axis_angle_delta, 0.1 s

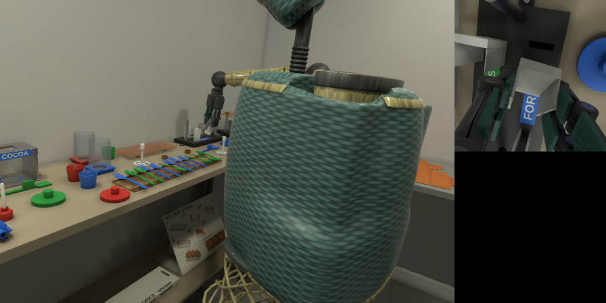R 822 -326 113, 17 0 -98, -97 -17 -17, 39. Base. Camera -468 664 404, 73 -63 -26, -63 -77 10

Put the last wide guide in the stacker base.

position: 0.3 -0.6 0.2; rotation: -0.99 -0.14 0.07 21.8; gripper: 0.0
base: 0.0 0.0 0.0
